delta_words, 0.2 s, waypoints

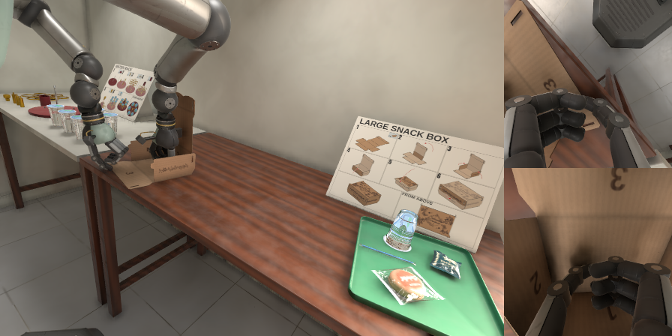R -252 380 842, -1 99 10, -74 -8 67, 0, tips 0 0 145, 23 11 108, 0 11 108, -23 11 108. L -429 385 796, 19 98 3, -97 20 -13, 0, tips 0 -1 143, 23 -11 108, 0 -11 108, -23 -11 108. Base. Camera 400, 5 38 92, 99 -13 0

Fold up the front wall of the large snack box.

R down 7 near 2 tipaway 0 open 4t500489505i500500500m500500500r500500500 L right 6 up 16 away 7 ccw 1t500503503i500500500m500500500r500499501 B500500500
